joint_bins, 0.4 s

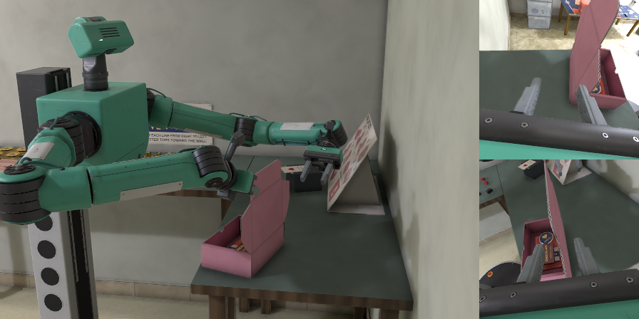R joints 92 72 -90 109 -44 50 -54, 567 -252 256, 21 82 -53, 97 -26 -2, 44. L joints 71 25 -61 62 -54 80 -74, 705 51 192, -22 -86 -45, -97 25 1, 52. Torso joints 591. Base. Camera 843 -1488 714, -22 93 -29, 97 23 -1

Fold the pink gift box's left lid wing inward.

126 125 126 131 123 121 130 101 125 133 130 140 126 120 129 122 128 128 128 128
